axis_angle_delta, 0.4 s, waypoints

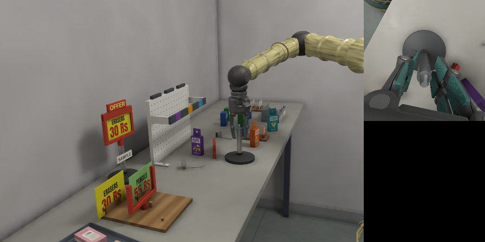R 572 -320 115, 0 1 -100, 99 12 0, 33. Base. Camera 547 1018 539, 18 -95 -26, -98 -18 -6

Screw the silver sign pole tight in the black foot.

position: 0.0 0.0 0.2; rotation: -0.01 0.00 1.00 47.8
base: 0.0 0.0 0.0
